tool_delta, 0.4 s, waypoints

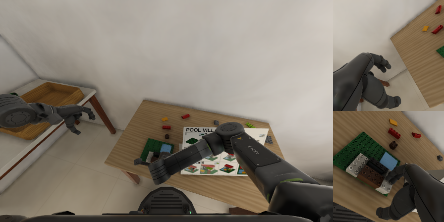R -20 660 199, -4 99 -12, 26 13 96, 67, tips 15 5 124, 24 87 125, 6 87 124, -10 40 66, -21 39 59. L -371 412 300, 1 100 0, -26 0 -97, 68, tips 15 -5 124, 24 -89 126, 6 -88 126, -10 -40 66, -22 -39 59. Base. Head 0 47. Camera 725, 0 73 68, 100 0 0

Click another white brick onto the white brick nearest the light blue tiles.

R499498517504500500502t500500500i500503500m501502501r500501499l501500499 L500500500500500500501t500500500i500500500m500500500r500500500l500500500 B500500500
